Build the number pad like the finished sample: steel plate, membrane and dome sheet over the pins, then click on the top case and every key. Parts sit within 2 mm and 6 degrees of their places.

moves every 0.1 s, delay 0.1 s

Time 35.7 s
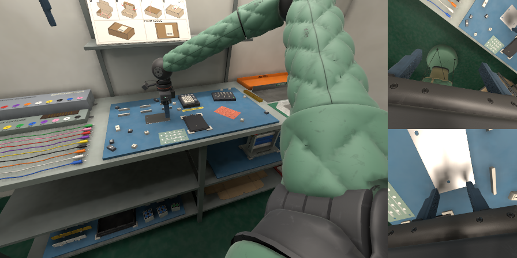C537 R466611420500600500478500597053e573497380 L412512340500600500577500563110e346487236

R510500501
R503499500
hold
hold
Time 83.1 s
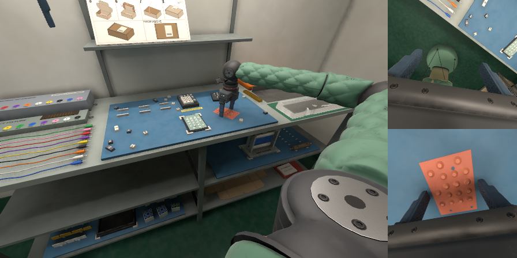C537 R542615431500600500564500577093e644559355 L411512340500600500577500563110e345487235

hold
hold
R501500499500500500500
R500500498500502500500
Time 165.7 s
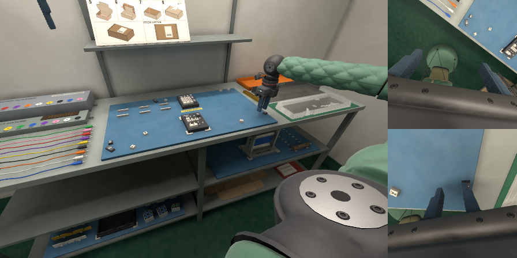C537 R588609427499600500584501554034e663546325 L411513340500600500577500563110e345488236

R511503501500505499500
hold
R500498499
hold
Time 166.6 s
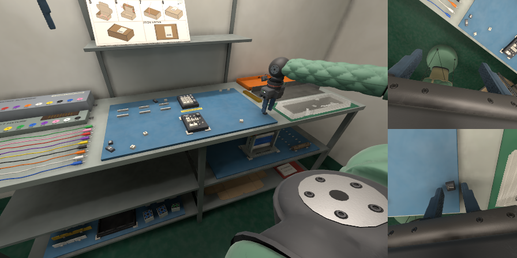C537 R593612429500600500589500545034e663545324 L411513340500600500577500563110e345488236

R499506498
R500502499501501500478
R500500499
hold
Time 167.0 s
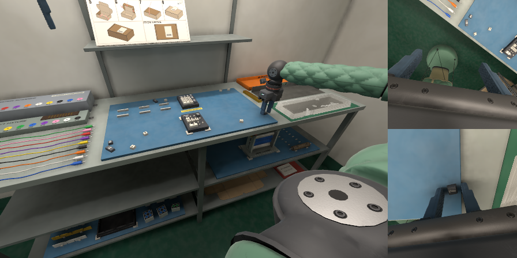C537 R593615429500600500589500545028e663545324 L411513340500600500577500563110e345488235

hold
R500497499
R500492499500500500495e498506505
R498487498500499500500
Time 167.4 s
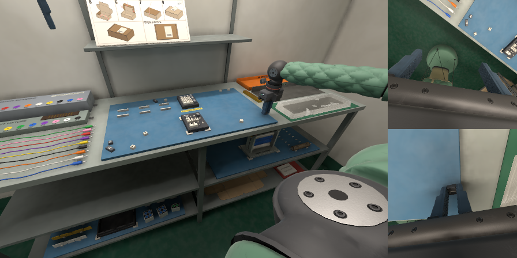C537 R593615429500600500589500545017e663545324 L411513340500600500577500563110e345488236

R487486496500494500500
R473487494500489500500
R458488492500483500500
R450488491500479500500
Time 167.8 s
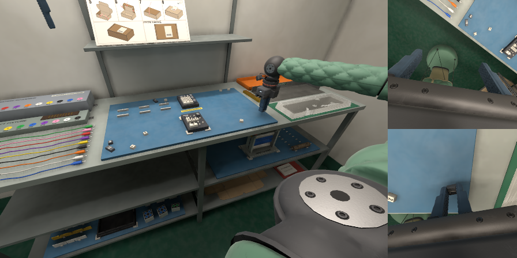C537 R588610428500600500586500552017e662546326 L411513340500600500577500563110e345488236

R445488490500477500500
R446489489500477500500
R447489489500478501500
R445490489499477501500
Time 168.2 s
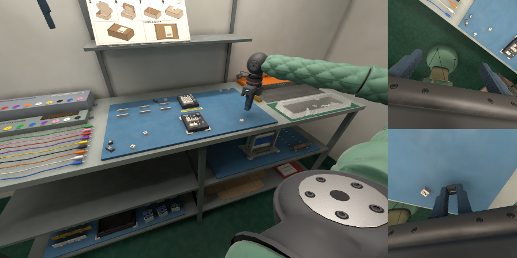C537 R564606424500600500563499578017e657549336 L411513340500600500577500563110e345487235

R445492490500477500500
R444494489500477500500
R445495489500477500500
R447496490500478500500
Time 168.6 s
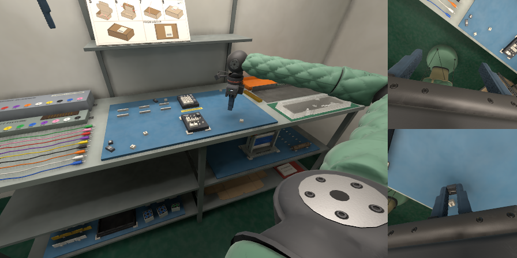C537 R542603420500600500535500594017e648555349 L411513340500600500577500563110e345487235

R446497489500477500500
R445499489500477500500e463516538
R445500489500477501500
R446500490500478501500
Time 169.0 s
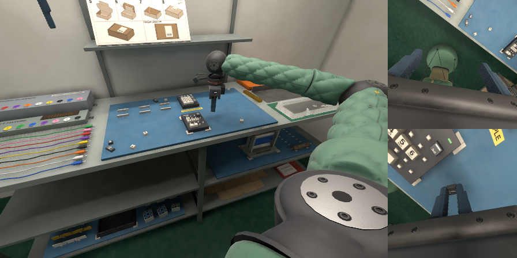C537 R520603416500600500503500600017e636562363 L411513340500600500577500563110e345487235

R449502490500479500500
R456502491501482500500
R467501493500486500500
R478500494500490501500
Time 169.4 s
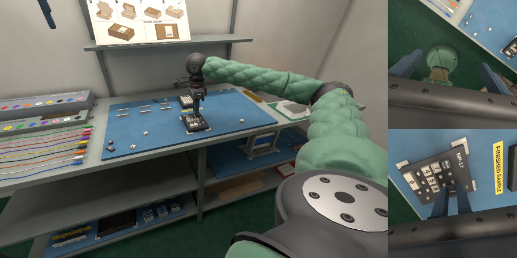C537 R500605413500600500475500597017e621567374 L411513340500600500577500563110e346487235

R489499497
hold
R499499499500500500500
hold
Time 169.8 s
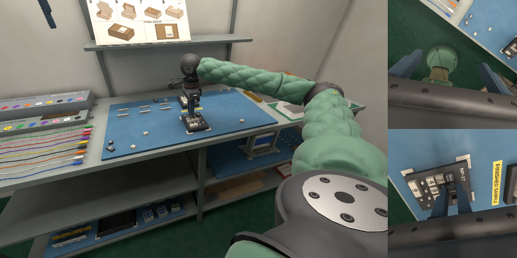C537 R496605412499600500469500595017e616568377 L411513340500600500577500563110e346487235

hold
R500501499
R500505499
R501507498
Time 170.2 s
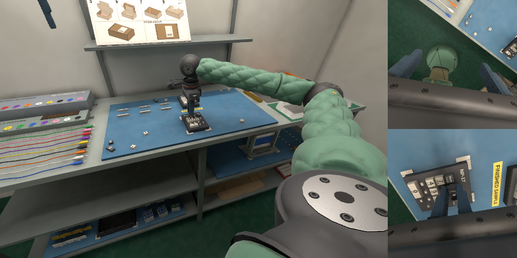C537 R496606412500600500469500595017e616569378 L411513340500600500577500563110e346487235

R501506498
R500503499
R499500499500500500510
R499498499500500500504
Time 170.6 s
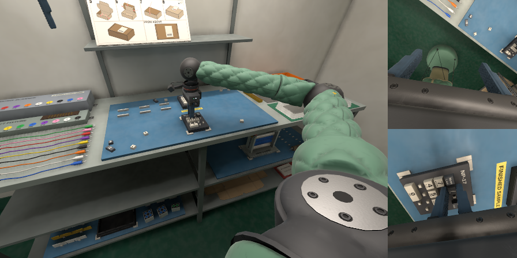C537 R496609412500600500469500595017e616569377 L411513340500600500577500563110e346487235

R500498499
hold
hold
hold
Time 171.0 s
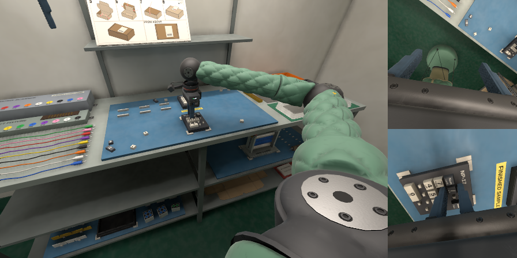C537 R496609412500600500469500595021e616569377 L411513340500600500577500563110e346487235

R500497498
R500492498e495498503
R500488499501500500479e496497503
R500490499
hold
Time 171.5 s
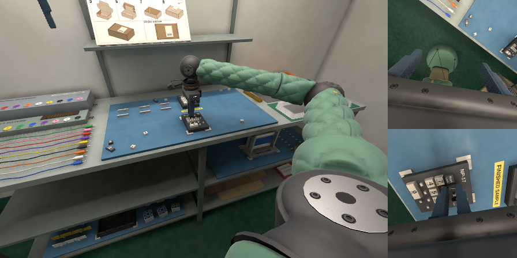C537 R496606412500600500469500595004e616568377 L411513340500600500577500563110e346487235

hold
hold
R500504499
R500509499
R500513499
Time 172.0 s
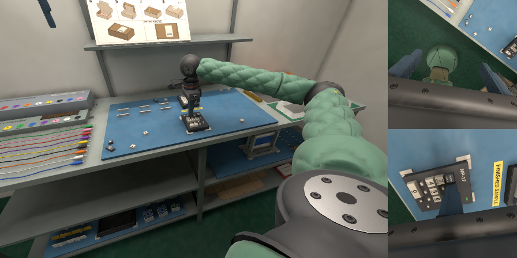C537 R496606412500600500469500595000e616568377 L411513340500600500577500563110e346487235

R499514499
R499515499
R499515499499500499500
hold
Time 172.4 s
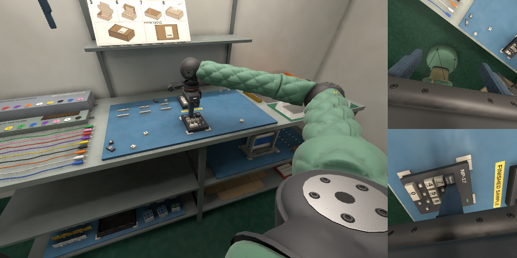C537 R496608413499600501469499595000e616569378 L411513340500600501577500563110e346487237

hold
R499500499
R501488500500500500534
R507484510500502500500
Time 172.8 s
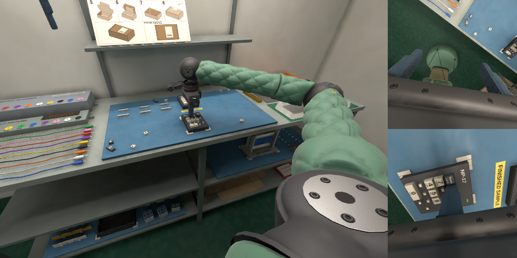C537 R496608413500600500469500595000e616569379 L411513341500600500577500563110e346487237

R515485520500504500500
R524490531501507501500
R529493539501508501500
R532495545500509500500e505495497
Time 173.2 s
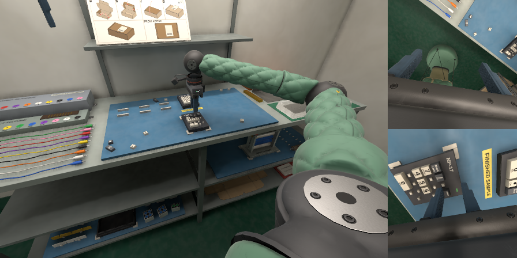C537 R501603420500600500474500596034e618567376 L411512340500600500577500563110e346487235

R531497547500509500500
R530504546501509500500
R531511546501509500500
R532514545501510499500
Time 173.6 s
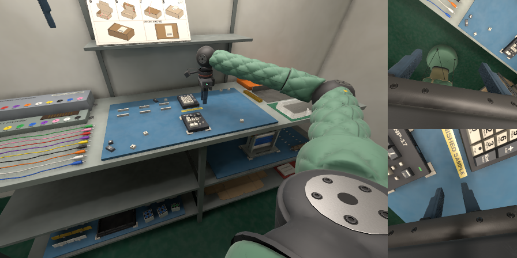C537 R514603439499600500486500599034e621566374 L411513340500600500577500563110e346487235

R531513544501509499500
R531508546501509500500
R530502545501509500500
R532499546500510500500
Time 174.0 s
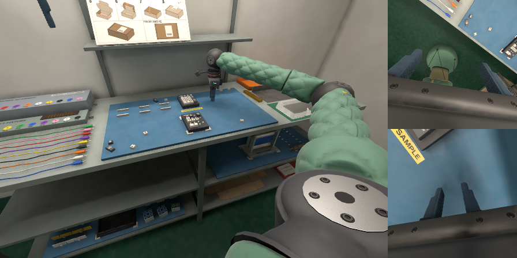C537 R527609458500600500499500600034e621567374 L411513340500600500577500563110e345487235

R531498544500509500500e484501510
R531498545501509500500
R531497546501509499500
R530498546501509499500
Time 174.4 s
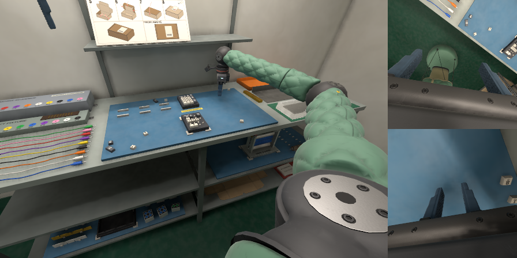C537 R540610477499600499512501599034e617568377 L411513340500600500577500563110e345487235

R530498545501509499500
R529500542501508500500
R526501537501508500500
R518501527501506499500
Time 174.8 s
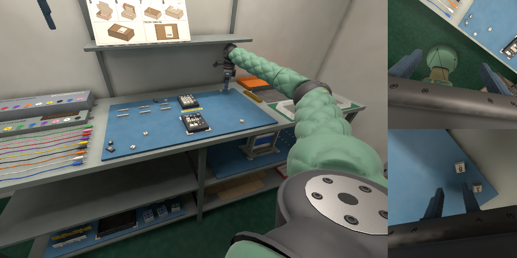C537 R553610496500600499525501597034e608569382 L411513340500600500577500563110e345487235

R512501519501504499500e475499511
R506500509
hold
hold
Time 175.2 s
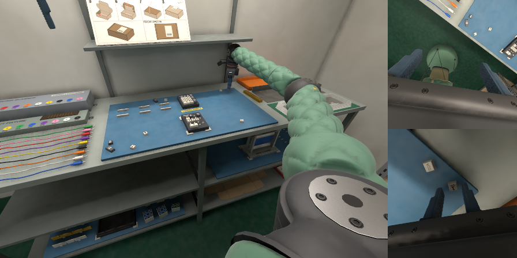C537 R559611505500600500531500595034e601568385 L411513339500600500577500563110e345487234

hold
R499498498
hold
hold
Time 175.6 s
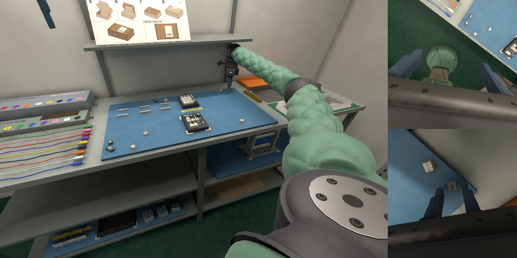C537 R559611505500600500531500595034e601568385 L411513339500600500577500563110e345487234

R499497498
hold
hold
R499498499
hold
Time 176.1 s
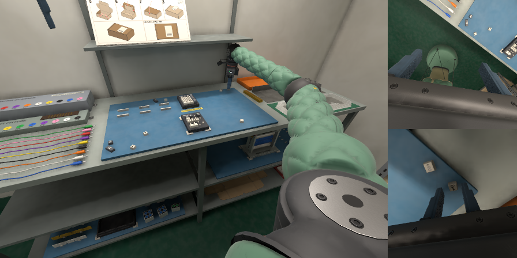C537 R558611505500600500531500595034e601568385 L411513339500600500577500563110e345487234

R500502499
R501508499
R501510499
R500506498
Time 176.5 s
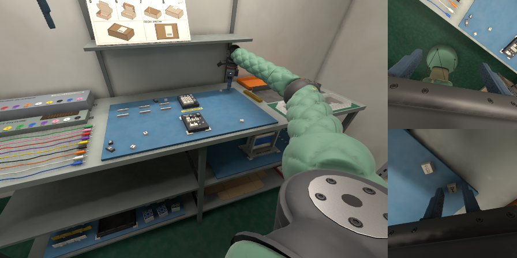C537 R559614505500600500531500595034e601568385 L411513339500600500577500563110e345487234

R500501498500500500478
hold
hold
hold
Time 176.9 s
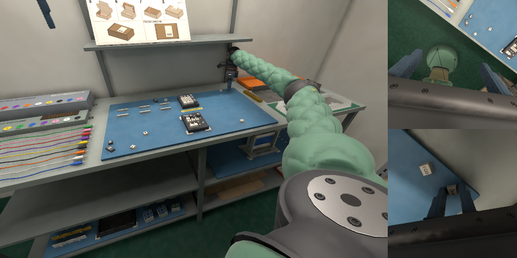C537 R559615505500600500531500595017e601569385 L411513339500600500577500563110e345487234

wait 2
R500494499501500500495
R500489499
R496486492500496500500
R489488480500490500500
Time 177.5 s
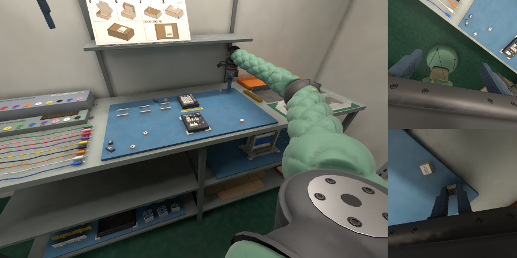C537 R559614505500600500531500595017e601569385 L411513339500600500577500563110e345487234

R482490467500482500500
R477491458500476500500
R473492451499472500500
R471496449499471501500
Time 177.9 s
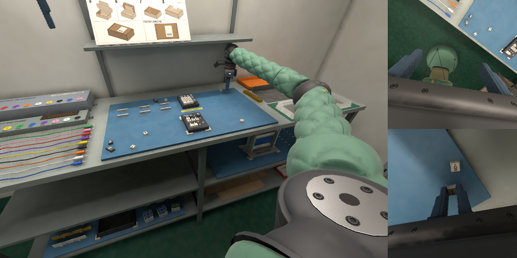C537 R553610496500600501514499599017e610568381 L411513339500600500577500563110e345487234

R471498449499471501500e516497491
R471499449499471500500
R471497449499471500500
R471497448499471500500
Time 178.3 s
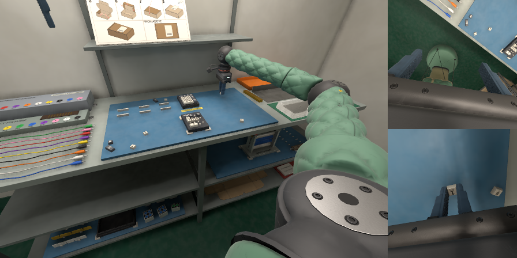C537 R542609477500600501474499596017e619566375 L411513340500600500577500563110e345487235

R472492449499471501500
R471481449500471501500
R471478450500471500500
R471485449499471500500
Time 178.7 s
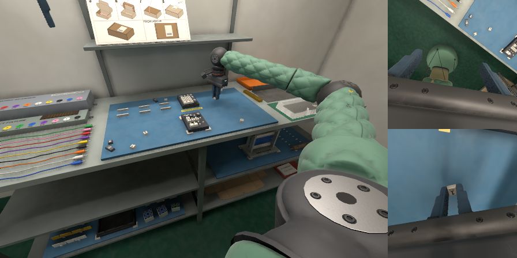C537 R529606454500600501433499575017e625565372 L411512340500600500577500563110e345487235

R471494449499471500500
R472497450499471500500
R471499448500470500500e494501504
R471499449500471500500e494499505
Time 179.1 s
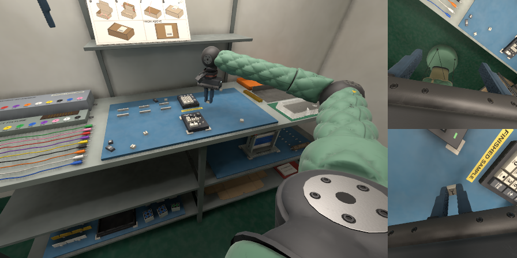C537 R517603434500600500409500542017e626565371 L411512340500600500577500563110e346487235

R471500450499472500500
R471500450499472500500
R472501452499472500500
R475501455500474500500
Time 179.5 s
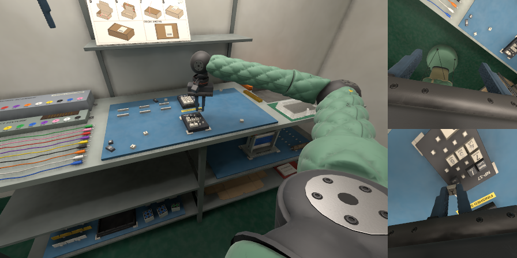C537 R507603416500600500400500507017e623565373 L411513340500600500577500563110e346487235

R479501462500479500500
R485501472499485501500
R490501482499490501500
hold
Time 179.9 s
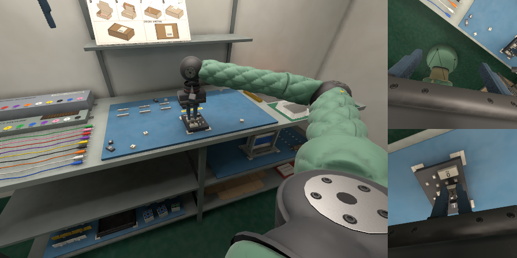C537 R497605399500600500404500472017e619567376 L411513340500600500577500563110e346487235

hold
hold
hold
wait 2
R501498500
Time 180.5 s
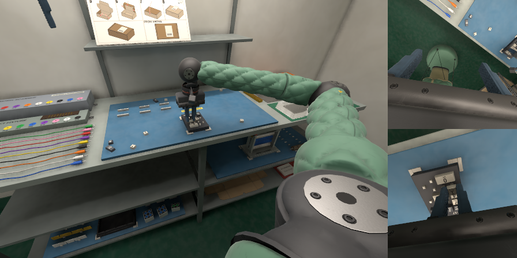C537 R496605397500600500405500468017e619567376 L411513340500600500577500563110e346487235

hold
R500498499
hold
hold
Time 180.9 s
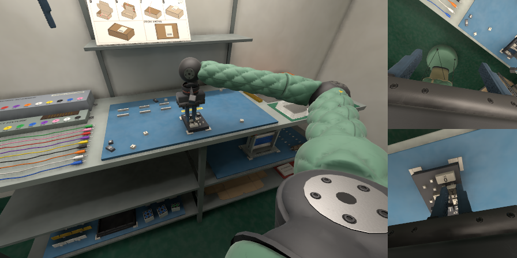C537 R496605397500600500405500468017e619567376 L411513340500600500577500563110e346487235

R500501498
R499504498
R499506498
R500506498
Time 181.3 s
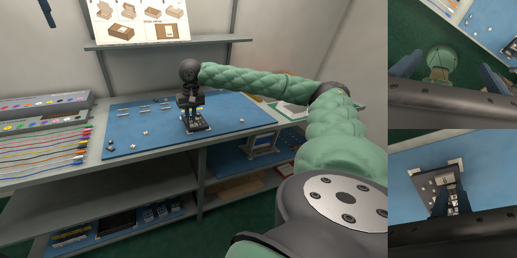C537 R496606397500600500405500468017e619567376 L411513340500600500577500563110e346487235

R500504498
R500501499500500500510
R500499499500500499504
hold
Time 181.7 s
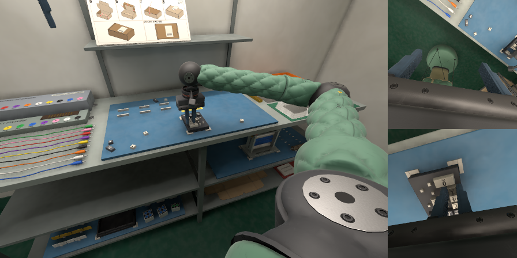C537 R496608397500600500405500468023e619568376 L411513340500600500577500563110e346487235

hold
R500497499
R500492499
R500488499500500501479
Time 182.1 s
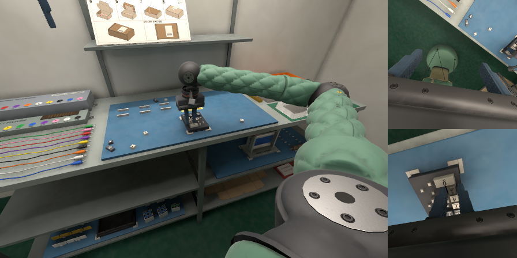C537 R496608397500600500405500468021e619568376 L411513340500600500577500563110e346487235

R500490498
hold
hold
hold
R499504499
